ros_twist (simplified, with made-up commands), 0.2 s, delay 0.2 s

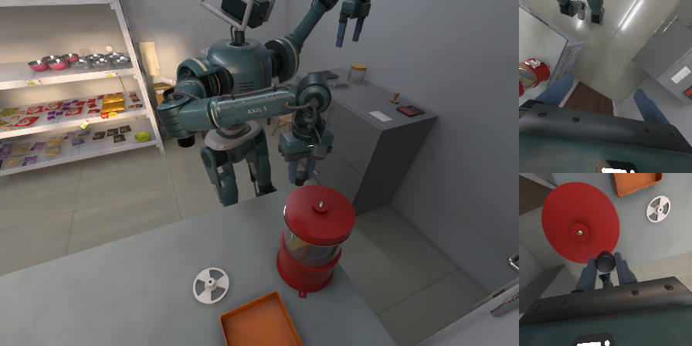R 533 -263 380, 1 0 -100, -46 -89 0, 32. L 317 269 568, 0 0 -100, 0 100 0, 110. Base. Camera 763 -653 775, -52 54 -66, 72 70 1

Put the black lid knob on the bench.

right_twist: {linear: {x: -0.114, y: -0.039, z: -0.143}, angular: {x: 0.02, y: -0.02, z: -0.73}}
right_gripper: {position: 0.000}
left_twist: {linear: {x: 0.000, y: 0.000, z: 0.000}, angular: {x: 0.00, y: 0.00, z: 0.00}}
left_gripper: {position: 0.110}
cmd_vel: {linear: {x: 0.000, y: 0.000}, angular: {z: 0.00}}
